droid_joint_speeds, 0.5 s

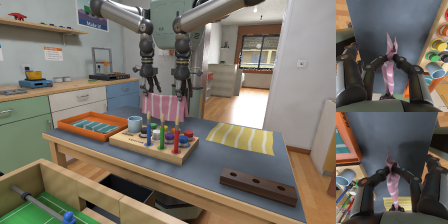R joints 91 3 -112 112 -68 -7 9, 350 34 144, 0 1 -100, -99 -15 0, 0, tips 0 -12 144, 23 78 145, 0 6 144, -23 89 140. L joints 89 50 -116 137 -72 -20 4, 320 221 145, 0 1 -100, 99 17 0, 0, tips 0 9 146, 23 -78 145, 0 -8 147, -23 -78 145. Torso joints 849. Base. Camera 1027 662 318, -77 -56 -29, -59 80 2

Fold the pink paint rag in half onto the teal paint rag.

[0.07, 0.28, -0.03, 0.07, 0.03, 0.03, -0.22, 1.00, 0.000, 0.000, 0.000, 0.000, 0.000, 0.000, 0.000, 0.000, 0.000, 0.000, 0.000, 0.000, 0.04, -0.33, 0.08, -0.18, -0.01, 0.15, 0.16, 1.00, 0.000, 0.000, 0.000, 0.000, 0.000, 0.000, 0.000, 0.000, 0.000, 0.000, 0.000, 0.000, -0.003, 0.000, 0.000, 0.000]
